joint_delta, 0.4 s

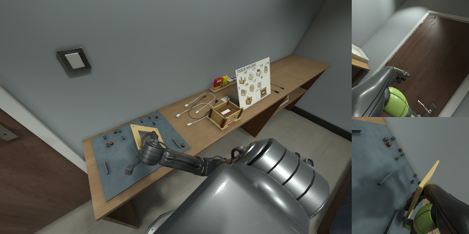R joints 11 20 -37 126 -19 -101 27, 407 -184 81, 7 -38 -92, 100 -3 8, 18, tips 17 28 124, 23 54 123, 5 67 126, -10 42 56, -22 41 51. L joints -48 11 74 143 108 -25 32, 254 438 388, 90 -44 0, -42 -85 -33, 96, tips 15 12 123, 21 -106 124, 4 -106 125, -13 -107 122, -28 -104 102. Torso joints 421. Base. Head -40 45. Camera 81 -51 632, 54 -45 -71, -64 -77 0

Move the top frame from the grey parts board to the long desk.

R521601631493646533444486t497523492i499499500m500481491r499501499l501499501 L501499499500501499498500 B500500500 E500500
